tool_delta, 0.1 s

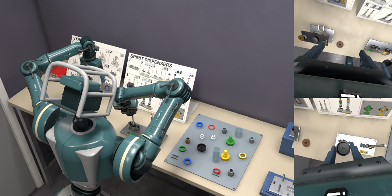R -168 1125 1316, 9 87 49, 99 0 -17, 43. L -361 1054 1522, 0 100 0, 85 0 -53, 110. Base. Camera 2175, -5 62 78, 100 7 0

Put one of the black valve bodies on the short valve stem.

R507500504500500500497 L500500500
